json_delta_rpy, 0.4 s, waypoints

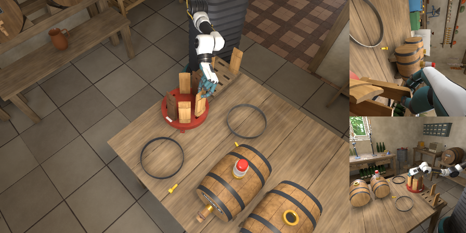R 666 -412 998, 32 -63 -71, 89 45 0, 8, tips 15 36 124, 23 59 125, 6 58 125, -10 42 56, -22 42 51. Base. Camera 1273 -716 1909, -50 14 -85, 34 94 -5

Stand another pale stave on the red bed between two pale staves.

{"arm": {"position": {"x": -5.3, "y": -6.3, "z": -29.5}, "rotation": {"roll": -0.1, "pitch": 0.5, "yaw": -2.7}, "grip": 0.00, "thumb": {"thumb_x": 0.0, "thumb_y": 16.0, "thumb_z": -6.0}, "index": {"index_x": -1.5, "index_y": -8.8, "index_z": -3.0}, "middle": {"middle_x": -0.6, "middle_y": -8.6, "middle_z": -3.9}, "ring": {"ring_x": 0.0, "ring_y": 1.0, "ring_z": 0.0}, "little": {"little_x": 0.7, "little_y": -0.9, "little_z": 0.7}}, "base": {"forward": 0.0, "left": -0.1, "turn_left": 0.0}}
